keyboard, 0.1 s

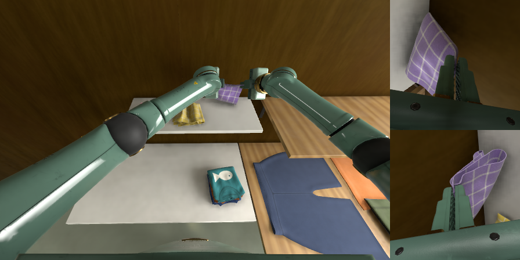R 210 369 595, -26 54 80, 0 83 -55, 3. L 89 370 603, 25 54 81, 1 -83 55, 5. Base. Head 0 48. Camera 1659, 0 74 67, 100 0 0

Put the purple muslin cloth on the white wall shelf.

R> f2 s5 i1 x3 L> f2 s5 x5
